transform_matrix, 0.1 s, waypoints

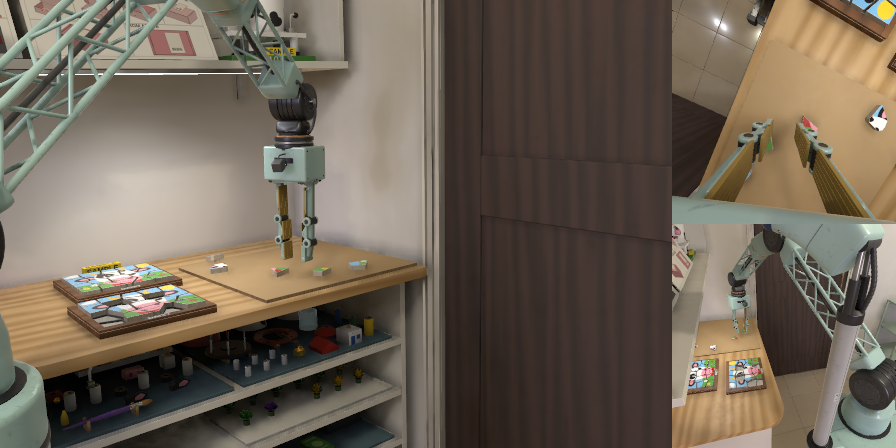R 839 389 74, -2 0 -100, -29 96 1, 45. Base. Camera -84 -884 425, 62 76 -18, 77 -64 -3
matrix: -0.957 -0.291 -0.023 0.839 -0.291 0.957 0.001 0.389 0.022 0.007 -1.000 0.074; gripper: 0.045
base: 0.000 0.000 0.000

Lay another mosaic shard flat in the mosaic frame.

matrix: -0.939 -0.345 0.001 0.893 -0.345 0.939 -0.001 0.375 -0.001 -0.001 -1.000 0.064; gripper: 0.048
